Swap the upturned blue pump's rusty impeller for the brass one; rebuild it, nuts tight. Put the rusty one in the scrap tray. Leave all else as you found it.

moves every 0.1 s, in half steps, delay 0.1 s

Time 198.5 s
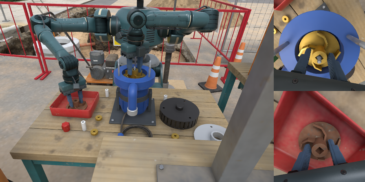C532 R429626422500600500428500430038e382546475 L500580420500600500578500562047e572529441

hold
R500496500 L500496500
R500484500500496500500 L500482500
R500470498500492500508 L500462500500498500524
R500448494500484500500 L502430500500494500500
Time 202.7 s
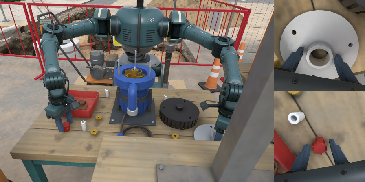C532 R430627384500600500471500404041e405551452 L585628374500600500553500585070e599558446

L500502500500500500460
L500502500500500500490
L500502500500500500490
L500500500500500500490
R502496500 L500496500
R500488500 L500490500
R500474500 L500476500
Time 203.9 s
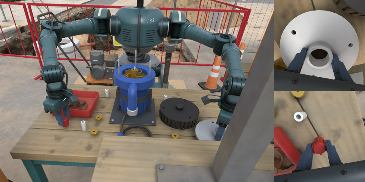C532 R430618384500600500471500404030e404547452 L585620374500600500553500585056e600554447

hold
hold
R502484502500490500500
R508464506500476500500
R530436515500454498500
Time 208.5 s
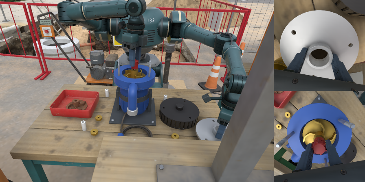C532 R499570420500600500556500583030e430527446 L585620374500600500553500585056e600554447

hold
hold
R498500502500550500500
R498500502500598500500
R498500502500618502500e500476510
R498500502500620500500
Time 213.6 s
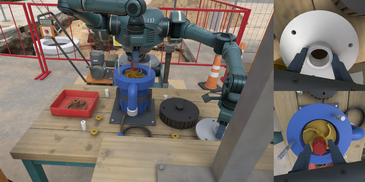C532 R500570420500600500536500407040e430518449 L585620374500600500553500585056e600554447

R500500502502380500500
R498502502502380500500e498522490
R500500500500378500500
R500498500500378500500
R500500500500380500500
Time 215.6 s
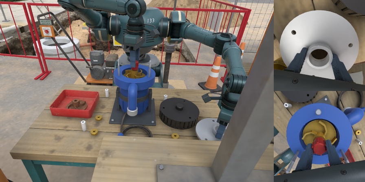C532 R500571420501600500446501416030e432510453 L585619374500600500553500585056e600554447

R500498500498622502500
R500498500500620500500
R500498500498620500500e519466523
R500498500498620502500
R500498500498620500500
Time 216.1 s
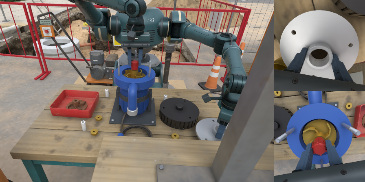C532 R500571420501600500401501512030e437502459 L585620374500600500553500585056e600554447

R500498500498622500500
R500496500500620500500e531468529
R500496500500620500500
R500496500498620500500
R500496500498614500500
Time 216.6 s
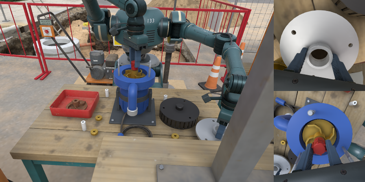C532 R500571420501600500457500590030e442496464 L585620374500600500553500585056e600554447

R500496500500572500500
hold
hold
hold
R500496500500450502510
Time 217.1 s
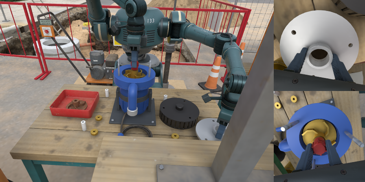C532 R500571420501600500510500599030e447492468 L585619374500600500553500585056e600554447

R500496500500400502500
R498500502500380500500
R498502502500380500500
R498502502500380500500
R500502502500378500500e479528475
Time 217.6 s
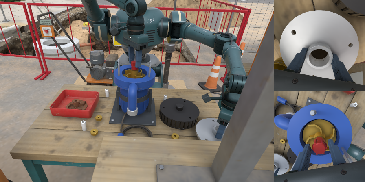C532 R500570420500600500427500569040e438500461 L585619374500600500553500585056e600554447

R500500500500380502500
R500500502500380502500
R500500500502380500500
R500500500502380500500
R500500500500380500500e488526484
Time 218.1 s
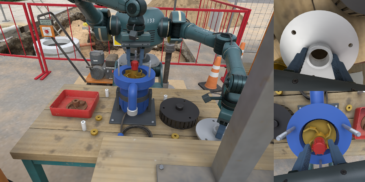C532 R500570420500600500403500474040e434506456 L585620374500600500553500585056e600554447

R500500502500380500500
R500500502500380500500
R500502500500378500500
R500500500500378500500e494524488
R500500502502380500500
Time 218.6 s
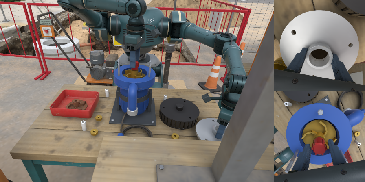C532 R500571420500600500481500402040e431514451 L585620374500600500553500585056e600554447

R500498502502382500500
R500500500500380500500
R500500500500378500500e494520492
R500500502500378500500
R500500500500380500500
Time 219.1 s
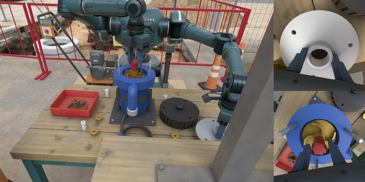C532 R499570420500600500586500449040e430522448 L585619374500600500553500585056e600554447

R500500500500380500500
R500500500500380500500
R498500502500396500460e500512496
R500500502500480500500
R500498500500568502500
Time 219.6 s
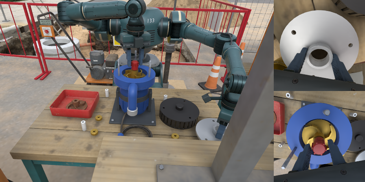C532 R499571420501600500590499544030e430526446 L585620374500600500553500585056e600554447

R500498500500612500500
R500498500500622500500
R500498500500622502500e504472510
R500498500498620500500
R500498500498622500500
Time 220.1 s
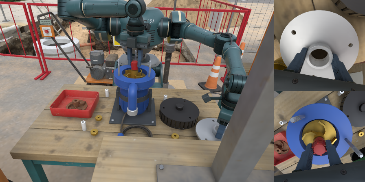C532 R499571420501600500584500446030e430521448 L585619374500600500553500585056e600554447

R500498500500620502500
R500498500500620502500e508470514
R500498500500620502500
R500498500500622500500
R500498500500622500500
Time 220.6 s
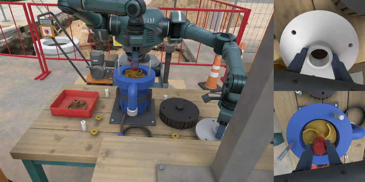C532 R500571420501600500500500400030e431515451 L585620374500600500553500585056e600554447

R500498500500620502500e512468516
R500498500500622502500
R500498500500622500500
R500498500500620500500e515468520
R500498502500620500500
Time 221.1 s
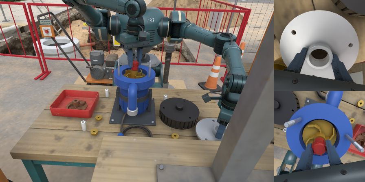C532 R500571420501600500405501468030e434506456 L585619374500600500553500585056e600554447

R500498502500620500500
R500498500500620500500
R500498500500622500500
R500496500500622500500e529466529
R500496500498620500500
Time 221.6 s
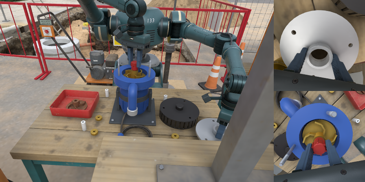C532 R500571420501600500430500572030e440498462 L585619374500600500553500585056e600554447

R500496500498620500500
R500496500498612500500
R500496500498570500500
hold
R500496500498504502500
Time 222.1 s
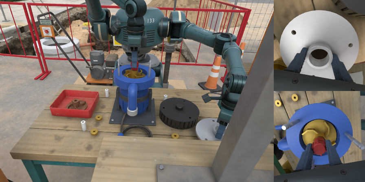C532 R500571420501600500510500599030e446493467 L585620374500600500553500585056e600554447

hold
hold
R500496500500450502510
R500496500500400502500
R498498502500382500500
R498502502500380500500
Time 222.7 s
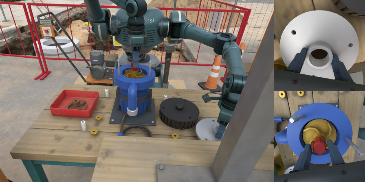C532 R500570420500600500464500593040e441497463 L585619374500600500553500585056e600554447

R498502502500380502500e479526477
R500502500500380502500
R500500500500380500500
R500500500500380500500
R500500502500380500500
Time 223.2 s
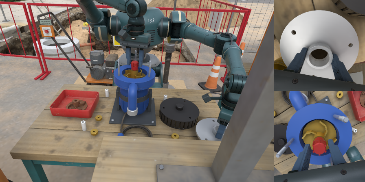C532 R500571420500600500400500508040e435505457 L585620374500600500553500585056e600554447

R500500502502380500500e486528484
R500500502502378500500
R500500502500380500500
R500500500500380500500
R500500500500380500500e492524486
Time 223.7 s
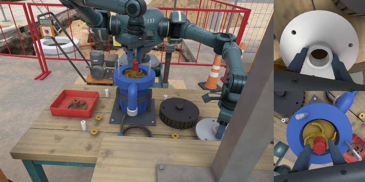C532 R500571420500600500440500420040e432512453 L585620374500600500553500585056e600554447

R500500500500380500500
R498500502500380500500
R498502502500378500500
R500500500500380500500e498522490
R500500500500380502500
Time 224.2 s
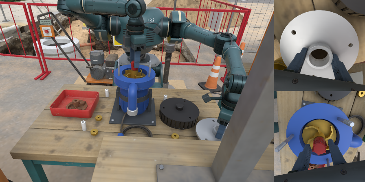C532 R499571420500600500556500417040e430520448 L585620374500600500553500585056e600554447

R500500500500380502500
R500500502502380500500
R500500502502380500500e502518492
R500500500500380500500
R500500500500394500460
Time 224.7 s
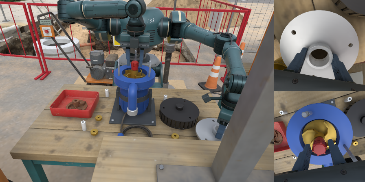C532 R499571420500600500599500513040e430526446 L585620374500600500553500585056e600554447

R500500500500478500500
R500500502500568500500
R500498502500612500500e502476508
R500498500500620500500
R500498500498622500500
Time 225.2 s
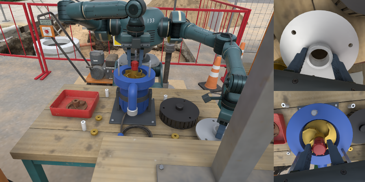C532 R499571420500600500600500499033e430525446 L585619374500600500553500585056e600554447

R500498500498620500500e502476510
R500498500498620500500
R500498500498620500500
R500498500498622500500e504470514
R500498500498620500500
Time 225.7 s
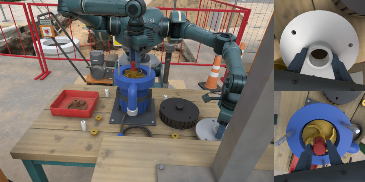C532 R500571420500600500542500409032e430519449 L585620374500600500553500585056e600554447

R500498500498620500500
R500498502498620500500e508470516
R498498502498620500500
R498498502498620500500
R498498502498622502500
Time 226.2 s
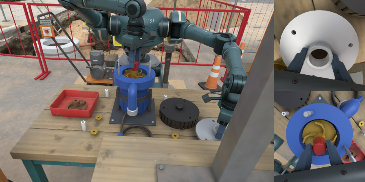C532 R500571420501600500437501422032e432512453 L585620374500600500553500585056e600554447

R500498502500622502500e517464521
R500498502500620502500
R500498502500620500500
R498498502500620500500
R500498502500618500500e525466527
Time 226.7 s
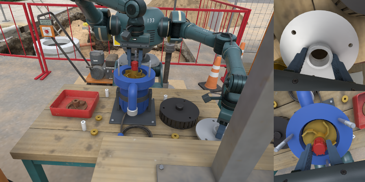C532 R500571420501600500403501524032e436503458 L585620374500600500553500585056e600554447

R500496502498620500500
R500496502498620502500
R500496502500620500500
R500496500500612500500
R500496500498572500500
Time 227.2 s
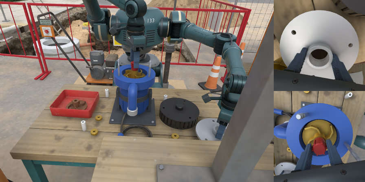C532 R500571420500600500479500598032e443495465 L585620374500600500553500585056e600554447

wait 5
R500494500
hold
R500492500
hold
hold
R500500502500500500500
hold
hold
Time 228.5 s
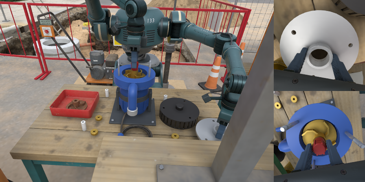C532 R500571420500600500510500600032e445493467 L585619374500600500553500585056e600554447

hold
R500496500500452500510
R500494500500402500508
R500496500500382500500
R500500502500380500500
R500500502500378500500
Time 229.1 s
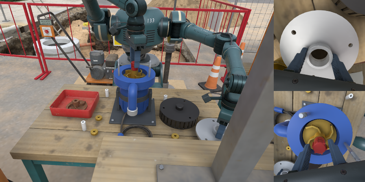C532 R500571420500600500454500589040e441497463 L585619374500600500553500585056e600554447

R500500502500380502500
R500502500500380502500e485528480
R500502500500380500500
R498500500502380500500
R498500502502380500500
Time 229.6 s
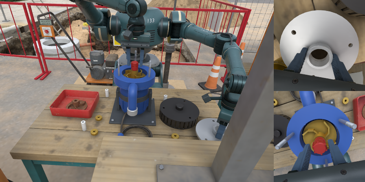C532 R500571420500600500401500485040e434508455 L585620374500600500553500585056e600554447

R500500500500382500500e490526484
R500500500500380500500
R500500502500380500500
R500500502500380500500
R500500502500380500500e496522488
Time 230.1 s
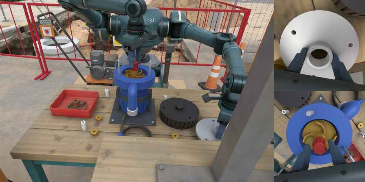C532 R500571420500600500470500405040e431516451 L585620374500600500553500585056e600554447

R500500500502380500500
R500500500502380500500
R500500500500378500500
R500498502500378500500e498520492
R500500502500380500500
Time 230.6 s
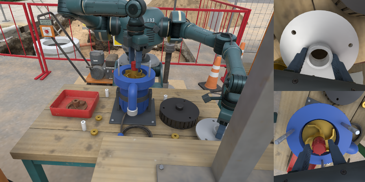C532 R500571420500600500572500431040e430522448 L585620374500600500553500585056e600554447

R500500500500380500500
R500500500500380500500
R500500500500378500500e500516494
R500500502500394500460
R500500502500478500500
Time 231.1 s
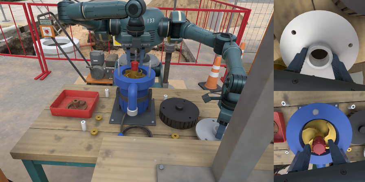C532 R500571420500600500597500525040e430527446 L585620374500600500553500585056e600554447

R500500502500568500500
R500500502500612500500
R500498502500620500500e502476508
R500498502500622500500
R502498502500622500500
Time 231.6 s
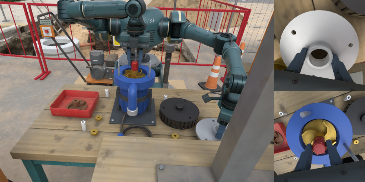C532 R499571420500600500594500466032e430523447 L585619374500600500553500585056e600554447

R502498502500620500500e506474510
R502498502500620500500
R502498502500622500500
R502498502500620500500e508472512
R502498500500620500500
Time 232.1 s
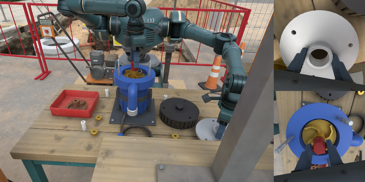C532 R499571420500600500521500402032e430518449 L585620374500600500553500585056e600554447

R502498500498620500500
R502498500498622500500
R502498500498622500500e511468518
R500498500498618500500
R500498500498620500500
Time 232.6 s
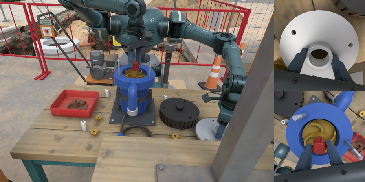C532 R500571420500600500414501448032e433509454 L585620374500600500553500585056e600554447

R500498500498620500500e517466521
R500498500498622500500
R500498500498622500500
R500498500500620500500
R500498500500620500500e527466527
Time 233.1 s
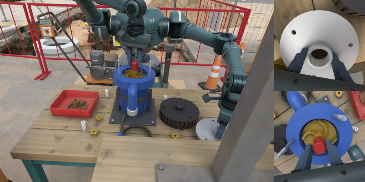C532 R500571420501600500416500555032e437501459 L585619374500600500553500585056e600554447

R500498500498620500500
R500496500498622500500
R498496500500614500500
R498496500500572498500
R500500502500478500500
